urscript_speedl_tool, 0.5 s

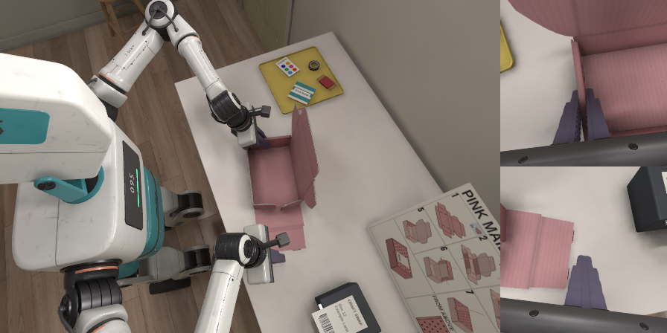R 51 806 53, 41 91 -1, 9 -5 -99, 0. L 21 830 420, 41 91 4, 10 0 -99, 9. Base. Camera 863, -4 93 38, 100 4 0

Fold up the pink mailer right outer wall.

speedl(in_tool([-0.017, -0.008, 0.083, 0.01, 0.00, -0.03]), a=5) # right
rq_move(255) # right
speedl(in_tool([0.000, 0.000, 0.000, 0.00, 0.00, 0.00]), a=5) # left
rq_move(243) # left
set_base([0.000, 0.000, 0.000])
